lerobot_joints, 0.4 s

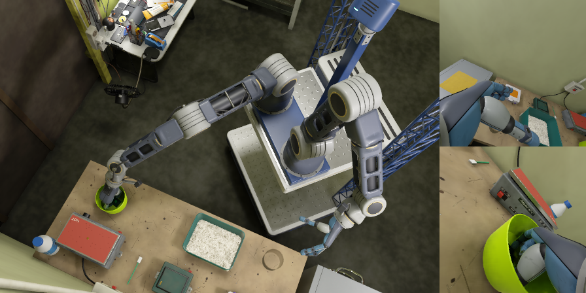R joints -14 79 -21 52 -108 -30 106, 911 -4 4, 0 0 -100, 85 53 0, 15, tips 14 20 91, 15 58 92, 5 38 54, -9 36 48. L joints 82 1 -13 143 76 60 -44, 370 411 350, 82 -42 -38, -29 -89 37, 81, tips 13 10 103, 18 -89 104, 3 -89 105, -11 -90 102. Torso joints 387. Camera 702 503 1545, -16 -35 -93, -93 36 2
{"right_j1.pos": -14.4, "right_j2.pos": 79.1, "right_j3.pos": -20.6, "right_j4.pos": 51.9, "right_j5.pos": -107.7, "right_j6.pos": -30.4, "right_j7.pos": 105.8, "right_grip.pos": 19, "right_thumb_x.pos": 13.9, "right_thumb_y.pos": 19.9, "right_thumb_z.pos": 90.8, "right_index_x.pos": 14.6, "right_index_y.pos": 57.6, "right_index_z.pos": 91.9, "right_middle_x.pos": 5.1, "right_middle_y.pos": 37.8, "right_middle_z.pos": 53.7, "right_ring_x.pos": -8.5, "right_ring_y.pos": 35.9, "right_ring_z.pos": 48.0, "left_j1.pos": 82.2, "left_j2.pos": 0.8, "left_j3.pos": -12.7, "left_j4.pos": 143.2, "left_j5.pos": 76.3, "left_j6.pos": 60.3, "left_j7.pos": -43.8, "left_grip.pos": 100, "left_thumb_x.pos": 12.6, "left_thumb_y.pos": 10.3, "left_thumb_z.pos": 103.3, "left_index_x.pos": 17.8, "left_index_y.pos": -89.0, "left_index_z.pos": 104.3, "left_middle_x.pos": 3.4, "left_middle_y.pos": -89.5, "left_middle_z.pos": 105.3, "left_ring_x.pos": -10.6, "left_ring_y.pos": -90.1, "left_ring_z.pos": 102.1, "t1.pos": 387.0}

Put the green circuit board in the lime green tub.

{"right_j1.pos": -14.4, "right_j2.pos": 79.1, "right_j3.pos": -20.5, "right_j4.pos": 52.0, "right_j5.pos": -107.6, "right_j6.pos": -30.3, "right_j7.pos": 105.6, "right_grip.pos": 14, "right_thumb_x.pos": 13.9, "right_thumb_y.pos": 21.4, "right_thumb_z.pos": 90.3, "right_index_x.pos": 14.6, "right_index_y.pos": 54.6, "right_index_z.pos": 90.9, "right_middle_x.pos": 5.1, "right_middle_y.pos": 37.3, "right_middle_z.pos": 54.1, "right_ring_x.pos": -8.5, "right_ring_y.pos": 35.9, "right_ring_z.pos": 47.9, "left_j1.pos": 82.2, "left_j2.pos": 0.8, "left_j3.pos": -12.7, "left_j4.pos": 143.2, "left_j5.pos": 76.3, "left_j6.pos": 60.3, "left_j7.pos": -43.8, "left_grip.pos": 100, "left_thumb_x.pos": 12.6, "left_thumb_y.pos": 10.3, "left_thumb_z.pos": 103.3, "left_index_x.pos": 17.8, "left_index_y.pos": -89.0, "left_index_z.pos": 104.3, "left_middle_x.pos": 3.4, "left_middle_y.pos": -89.5, "left_middle_z.pos": 105.3, "left_ring_x.pos": -10.6, "left_ring_y.pos": -90.1, "left_ring_z.pos": 102.1, "t1.pos": 387.0}
